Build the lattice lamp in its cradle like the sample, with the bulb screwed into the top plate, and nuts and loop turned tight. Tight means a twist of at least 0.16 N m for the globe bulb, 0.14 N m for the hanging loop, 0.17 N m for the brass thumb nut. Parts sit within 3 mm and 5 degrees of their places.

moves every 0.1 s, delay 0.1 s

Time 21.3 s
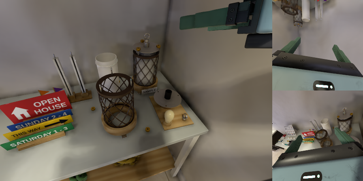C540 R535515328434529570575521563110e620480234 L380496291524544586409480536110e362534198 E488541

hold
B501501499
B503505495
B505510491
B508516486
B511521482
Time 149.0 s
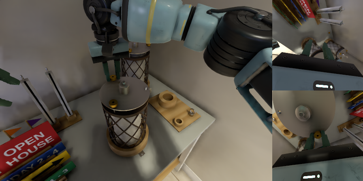C540 R484566351500600500401500483024e552520315 L437543307497587550506451587037e373516245 E488541

R500501500500555499500
R501501500500555499500
R501501500500555500500
R501501500500555499500
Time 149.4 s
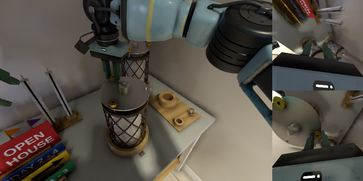C540 R484566351500600500415500553024e552519315 L437543307497587550506451587037e373515245 E488541

R501501500500555499500
R501501500500555500500e499491497
R501501499500555500500
R502501499500555499500
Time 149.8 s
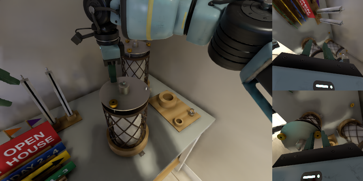C540 R484566351499600500482500598024e551516314 L437544307497587550506451587037e373516245 E488541

R501501499499555499500
R501501499499555499500
R501501498500554499500
R501501498500554499500
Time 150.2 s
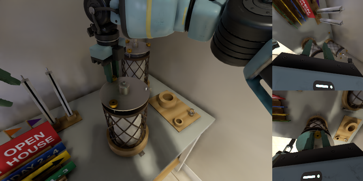C540 R484567351499600500569500572024e551513312 L437544307497587550506451587037e373516245 E488541

R501501498499555499500
R501501498499555499500e496491495
R501501498500555499500
R501501498500555499500
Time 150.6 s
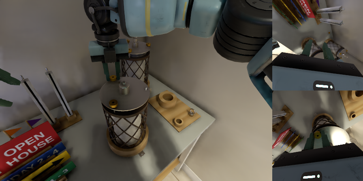C540 R484566351499600500600500508024e550511311 L437544307497587550506451587037e373516245 E488541

R500501498499554499500
R500501498499554499500
R500501498500554499500
R500501498500555499500
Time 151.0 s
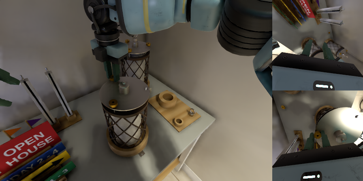C540 R484566351500600500573501432024e549507309 L437543307497587550506451587037e373515245 E488541

R500502498499553499500
R500501498499543499500
R500501498500531499500
R500501499500517500500
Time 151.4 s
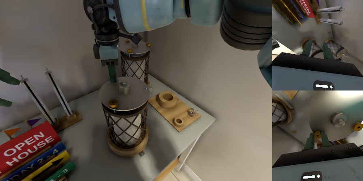C540 R484566351500600500506500400024e547505307 L437543307497587550506451587037e373515245 E488541

hold
hold
R500501499499477500510e501502501
R500501499499454500500
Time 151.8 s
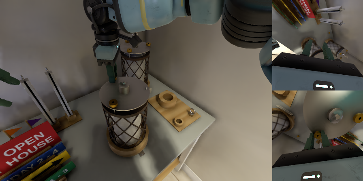C540 R484566351500600501491501400024e547504307 L437543307497587550506451587037e373515245 E488541

R500501500500445500500
R500500500500444500500
R500500500500445501500
R500500500500446501500
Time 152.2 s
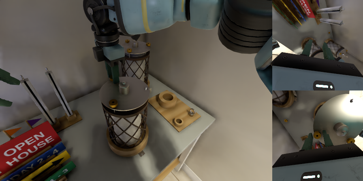C540 R484567351501600500562500422034e548507309 L437543307497587550506451587037e373516245 E488541

R500500500500446500500
R500500500500445500500e501505503
R499500500500445500500
R500500500500445500500
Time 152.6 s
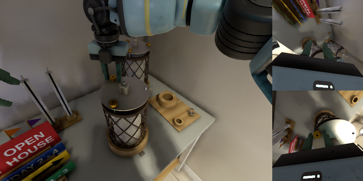C540 R484567351500600500600500493034e550510311 L437544307497587550506451587037e373516245 E488541

R500501500499446501500
R500501501499446501500
R500500501500445500500
R500500500500445500500
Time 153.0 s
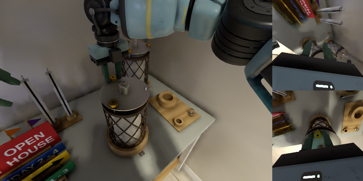C540 R484567351500600500572500569034e551514313 L437544307497587550506451587037e373516245 E488541

R500500499500445501500e500504503
R500500500500445501500
R500500500500445500500
R500501500500445500500
